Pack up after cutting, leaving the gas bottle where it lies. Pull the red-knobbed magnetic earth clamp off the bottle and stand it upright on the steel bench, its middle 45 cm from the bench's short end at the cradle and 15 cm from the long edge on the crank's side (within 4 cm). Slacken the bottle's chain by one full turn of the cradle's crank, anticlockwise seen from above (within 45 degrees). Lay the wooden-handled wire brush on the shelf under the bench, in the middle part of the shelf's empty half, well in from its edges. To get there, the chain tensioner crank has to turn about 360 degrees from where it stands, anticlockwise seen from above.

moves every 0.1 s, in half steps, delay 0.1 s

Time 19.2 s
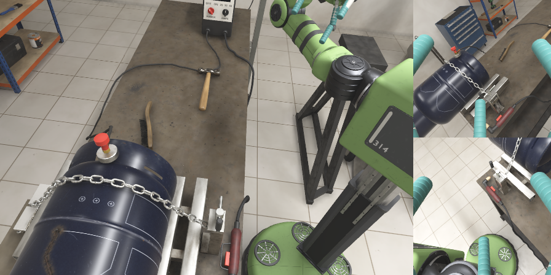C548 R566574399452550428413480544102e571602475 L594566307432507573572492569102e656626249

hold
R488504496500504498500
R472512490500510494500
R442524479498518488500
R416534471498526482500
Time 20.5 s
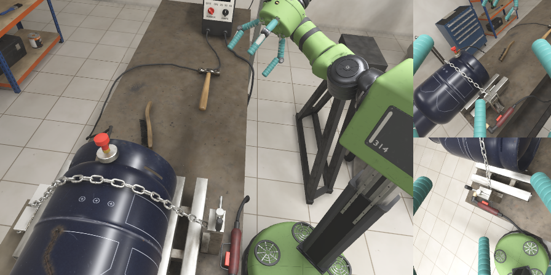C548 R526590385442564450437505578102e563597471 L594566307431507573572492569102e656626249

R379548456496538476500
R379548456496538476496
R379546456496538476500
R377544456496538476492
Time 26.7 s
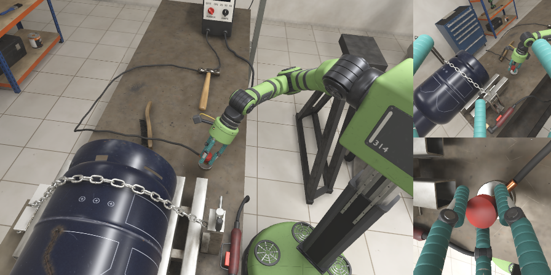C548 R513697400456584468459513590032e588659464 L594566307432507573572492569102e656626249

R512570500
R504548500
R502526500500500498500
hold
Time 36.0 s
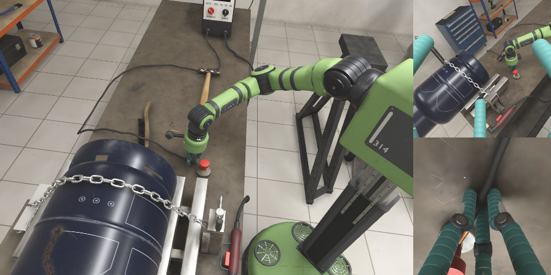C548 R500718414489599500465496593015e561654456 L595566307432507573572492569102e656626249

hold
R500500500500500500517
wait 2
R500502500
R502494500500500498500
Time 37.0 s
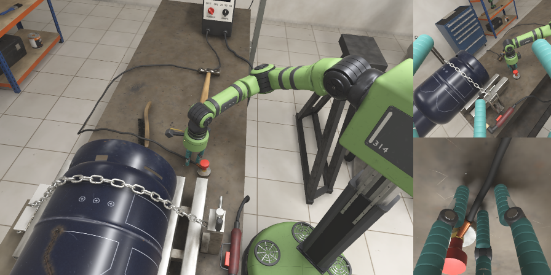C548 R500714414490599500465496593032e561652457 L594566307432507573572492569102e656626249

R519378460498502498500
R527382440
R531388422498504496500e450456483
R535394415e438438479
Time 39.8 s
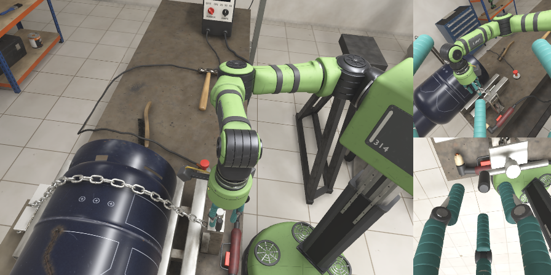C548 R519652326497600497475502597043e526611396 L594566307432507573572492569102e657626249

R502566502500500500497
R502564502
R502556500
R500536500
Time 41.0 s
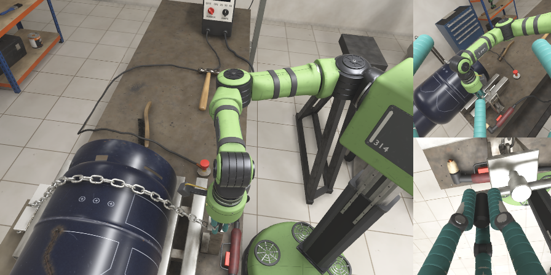C548 R519667327498600498475501597016e526618397 L594566307432507573572492569102e657626249

R508500498
R518500498
R532500502
R546500507
R552500517
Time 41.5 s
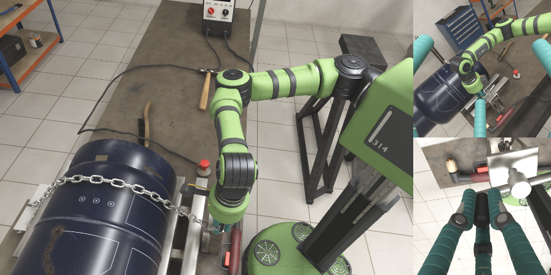C548 R521667327497600499474500597016e526618396 L593566307432507573572491569102e657626249

R552500525
R543500535
R535500541
R525500544
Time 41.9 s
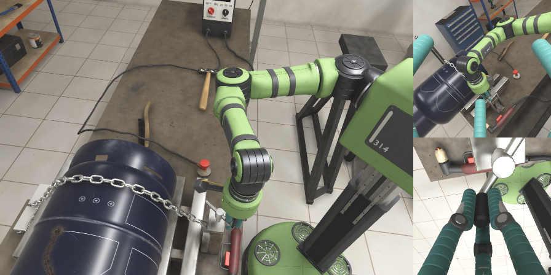C548 R527667330497600499474500597016e525619399 L594566307432507573572492569102e657626249

R517500550
R509500552
R499500556
R489500554
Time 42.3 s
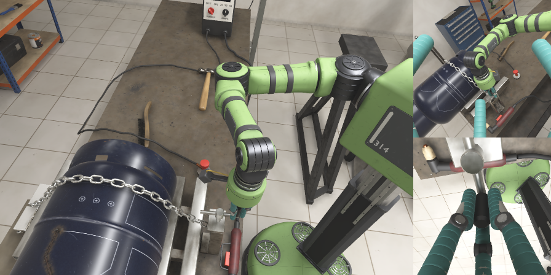C548 R531667337498600499474500597016e525619406 L594566306432507573572491569102e657626249

R479500552
R469500546
R461500539
R454500531
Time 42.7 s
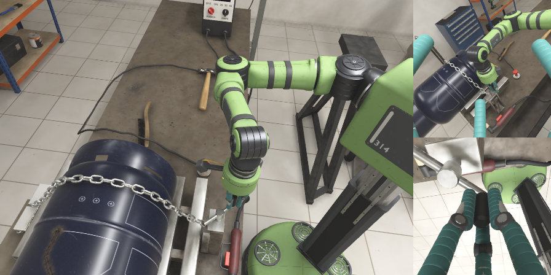C548 R528667344499600498474502596016e526619414 L595566307432507573572492569102e657626249

R448500525
R442500513
R440500503
R442500491
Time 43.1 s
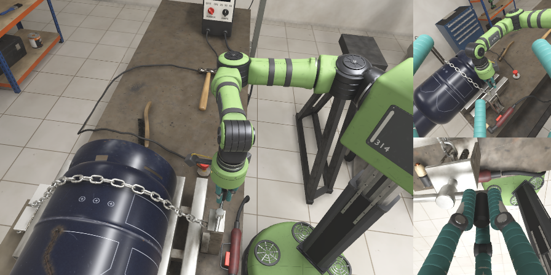C548 R521667348499600498474502596016e526619418 L595566307432507573572492569102e657626249

R446500481
R452500471
R457500461
R465500453
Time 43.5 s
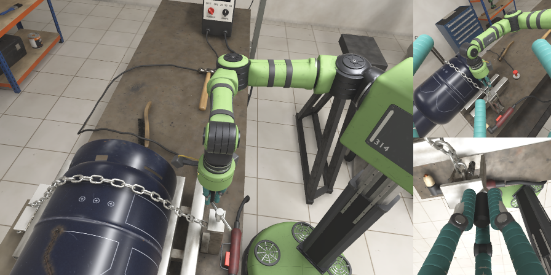C548 R514667345499600499474501597016e526619415 L595566308432507573572492569102e657626249

R473500448
R485502446
R495502444
R507502444
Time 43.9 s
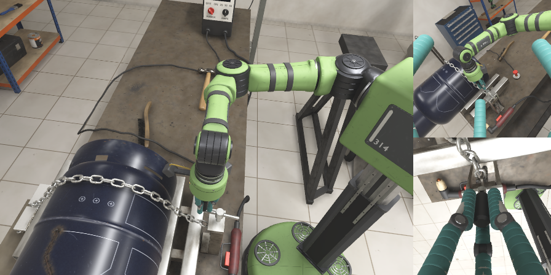C548 R510667338498600499474501597016e525619407 L594566308432507573572492569102e657626249

R517502446
R527500450
R535500455
R545500461
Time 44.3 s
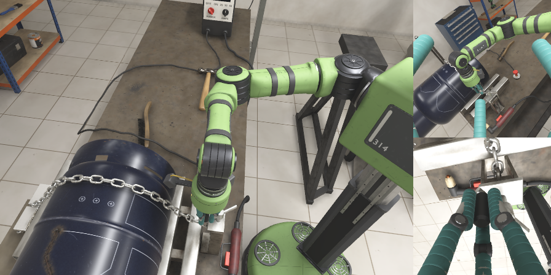C548 R511667331497600499475500597016e525619400 L594566307432507573572492569102e657626249

R548500469e500496484
R546500481
R540500491
hold
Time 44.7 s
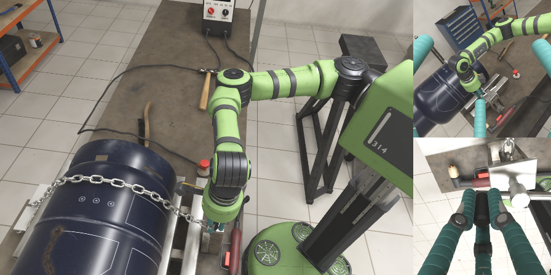C548 R517667327497600499475500597016e526618397 L594566307432507573572492569102e656626249

R518500498
hold
hold
hold
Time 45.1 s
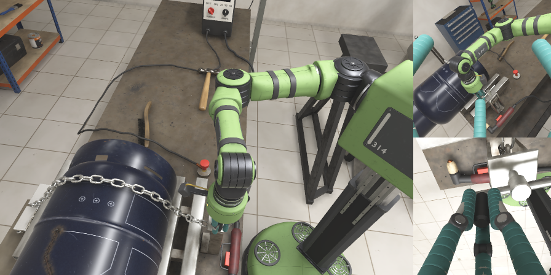C548 R519667327497600499475500597016e526618396 L594566307432507573572491569102e656626249

hold
R502498500500500500500
hold
hold
hold
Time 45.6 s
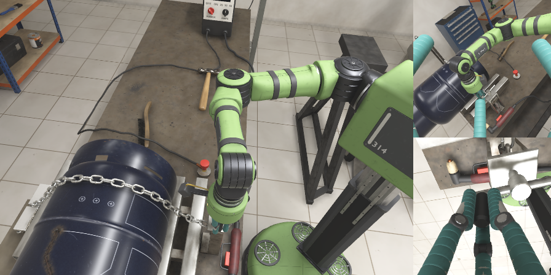C548 R519667327497600499475500597016e526618396 L594566307432507573572492569102e656626249

R500500500
hold
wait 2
R500500500500500500520
hold
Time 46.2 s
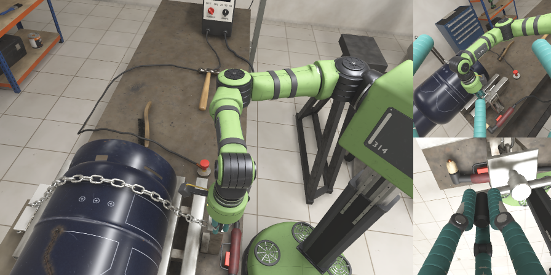C548 R519667327497600499475500597016e526618396 L594566307432507573572492569102e656626249

hold
hold
R500500500500500500506
R502484500498500500500
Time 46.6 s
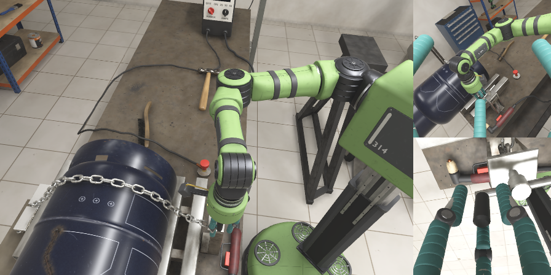C548 R519667326497600499475500597039e526618396 L594566307432507573572492569102e656626249

R506458500496500500508
R506426512
R503404534
R495412570
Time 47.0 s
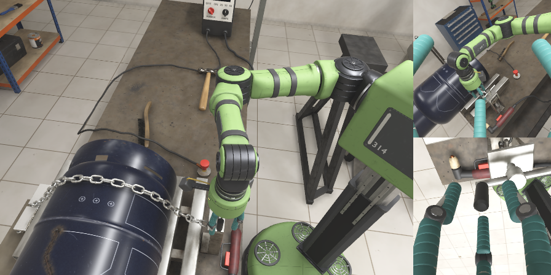C548 R520660327497600497474502597050e525616397 L594566307432507573572492569102e656626249

R488442604
R482472630
R480490642
R480494646
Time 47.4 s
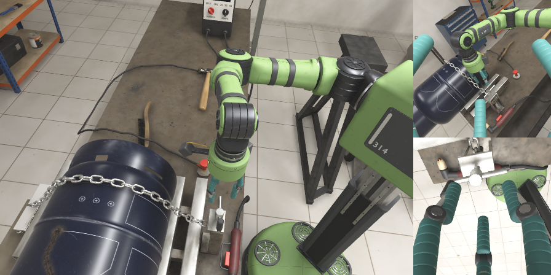C548 R518650344497600497474502597050e525612410 L594566307432507573572492569102e656626249

R484494646
R484494632502504502500
R482498612502510504500
R481502578502520510500
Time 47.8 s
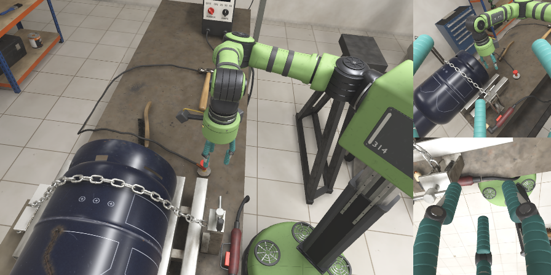C548 R515649368496600497475502597050e529612433 L594566307432507573572492569102e656626249

R481508544502530514500
R484510516504534516500
R488512502504530514500
R492508498502522510500
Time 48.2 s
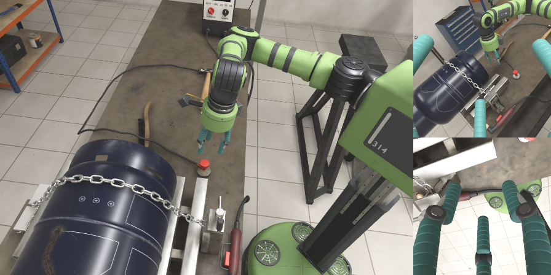C548 R512650375488599499491500600050e533612442 L594566307432507573572492569102e656626249

R496504500
hold
R498500502
hold
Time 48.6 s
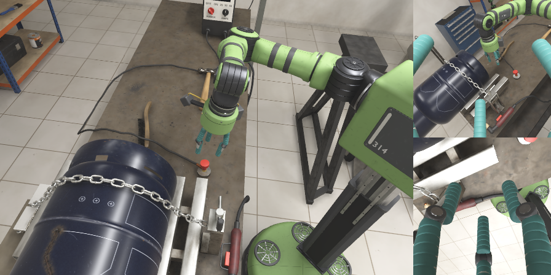C548 R512651375485599501498499600050e533612441 L594566307432507573572492569102e656626249

hold
hold
R494498498500500502500
R486498498498500502500
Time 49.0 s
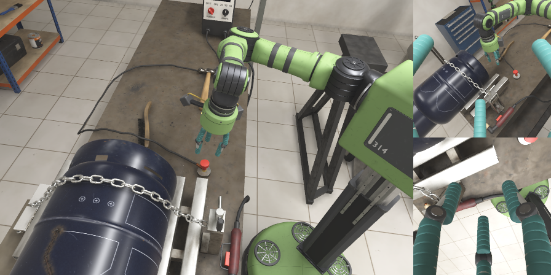C548 R511651375485599501498499600050e533612441 L594566307432507573572492569102e656626249

R472496496494502504500
R460494495490502506500e500508504
R448492497488504508500e502516504 Le500500500
R436490501486504508500e502522502
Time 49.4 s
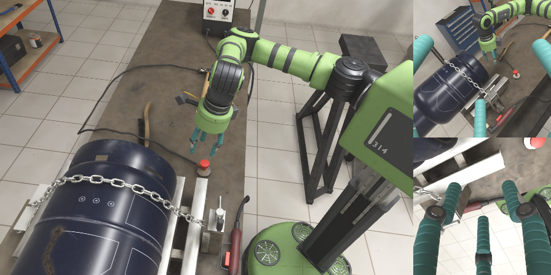C548 R507650375483598497499503600050e533613441 L594566307432507573572492569102e656626249

R424488507484506510500e504526502
R412490515484508512500e504528504
R404492527484512514500e506530506
R395496542486514514500e508528510
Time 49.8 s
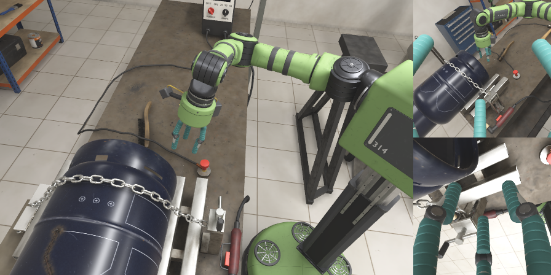C548 R494648376477597489502512599050e534617442 L594566307432507573572492569102e656626249

R391498558486516514500e510530512
R389504576490518516500e512532514
R391510596492520516500e514534516
R396518616496522514500e516536516
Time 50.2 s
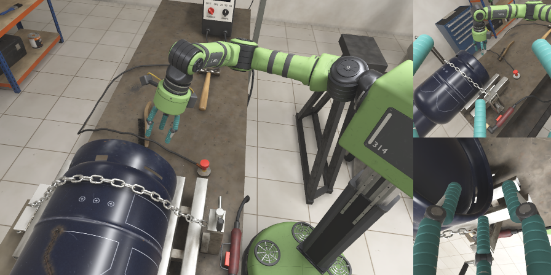C548 R476648386469594484510520597050e535622443 L594566307432507573572492569102e656626249

R404524637500524514500e518532520
R416532653504524512500e520530522
R428538667508526510500e522526524
R443544675510526506500e522526522
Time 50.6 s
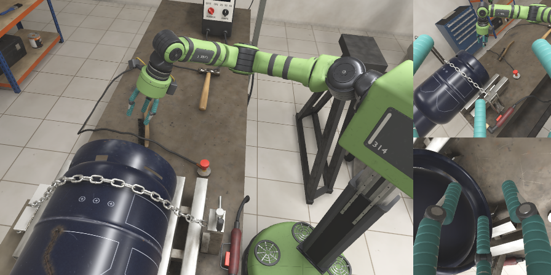C548 R460652408461591488522521595050e538627446 L594566307432507573572492569102e656626249

R459546679512526504500e524522524
R477550678514524502500e526520526
R491548674516522500500e526518524
R506546666516520498500e524514524
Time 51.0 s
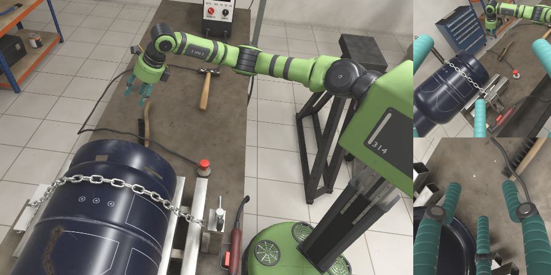C548 R453660438458591500535516592050e541631450 L594566307432507573572492569102e656626249

R514542652514518496500e522512520
R520540634514516496500e520510520
R524534616512514496500e518508518
R525528596512512496500e516506516
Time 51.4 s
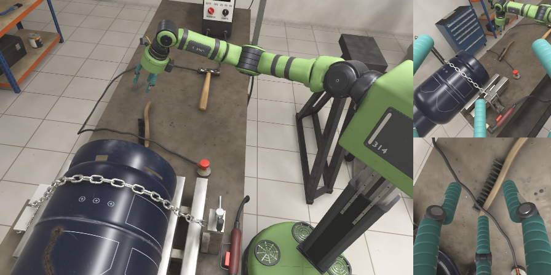C548 R455667463460591511544509589050e545633454 L594566307432507573572492569102e656626249

R521520574510510496500e510504510
R517514552
R510508528504504498500
R506504512502502498500
